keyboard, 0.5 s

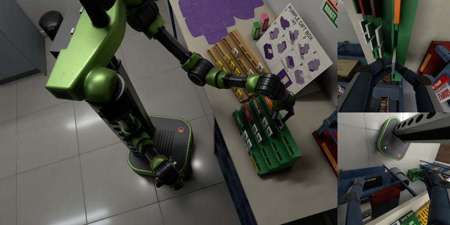R -162 1285 312, -8 87 49, -37 -48 79, 126, tips 0 -75 146, 12 74 147, -12 74 147. L 325 1125 481, 5 94 -33, 98 2 20, 1, tips 0 9 145, 12 -10 147, -12 -9 147. Base. Camera 2210, -13 89 44, 99 15 0

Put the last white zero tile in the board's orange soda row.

L> d1 f3 s2 i1 x1
